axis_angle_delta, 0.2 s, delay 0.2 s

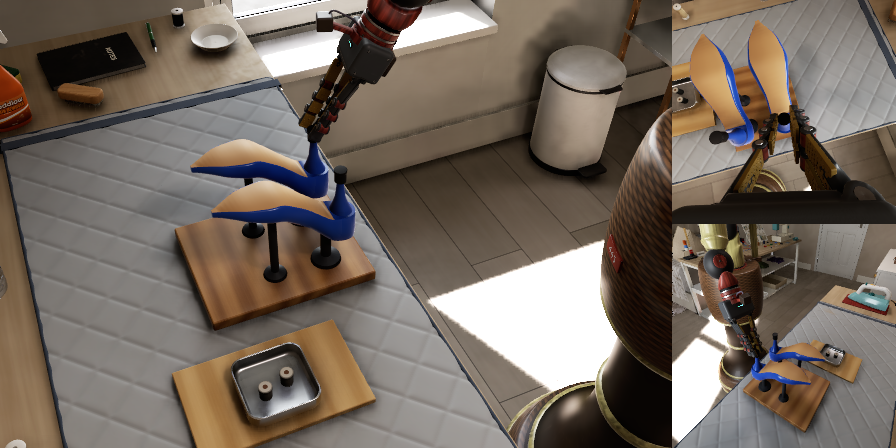R 662 -186 213, 49 7 -87, 15 -99 0, 18. Camera 666 835 988, -2 -71 -70, -100 3 1

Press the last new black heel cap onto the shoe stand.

position: -0.3 0.0 0.2; rotation: 0.65 0.64 0.42 0.2; gripper: 3.5
